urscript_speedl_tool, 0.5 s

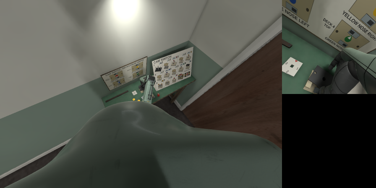R 25 921 565, 4 99 -9, -37 10 92, 39, tips 20 16 149, 19 95 150, 8 53 89, -13 48 80. Camera 965, 0 89 45, 100 0 0

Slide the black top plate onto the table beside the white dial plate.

speedl(in_tool([0.001, -0.007, 0.028, 0.00, 0.00, 0.00]), a=5)
rq_move(169)
set_thumb([0.000, 0.000, 0.000])
set_index([0.000, 0.000, 0.000])
set_middle([0.000, 0.000, 0.000])
set_ring([0.000, 0.000, 0.000])
